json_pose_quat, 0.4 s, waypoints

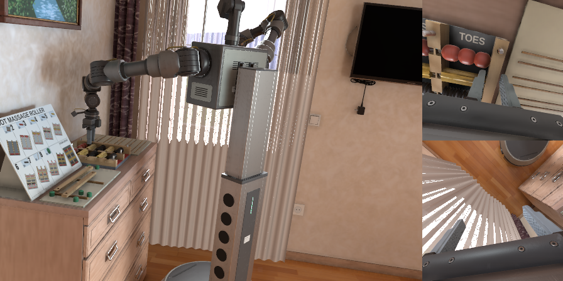R 345 -451 347, 0 0 -100, 0 100 0, 110. L 597 338 57, 0 0 -100, 56 -83 0, 28. Base. Camera -1060 1475 601, 60 -76 -24, -76 -64 11
{"right": {"position": [0.345, -0.451, 0.347], "rotation": [0.000, -0.001, -1.000, 0.000], "gripper": 0.110}, "left": {"position": [0.597, 0.338, 0.057], "rotation": [0.001, 0.956, 0.293, -0.003], "gripper": 0.028}, "base": [0.000, 0.000, 0.000]}

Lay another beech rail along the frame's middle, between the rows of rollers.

{"right": {"position": [0.344, -0.451, 0.347]}, "left": {"position": [0.594, 0.341, 0.074], "rotation": [0.001, 0.954, 0.301, -0.003], "gripper": 0.027}}
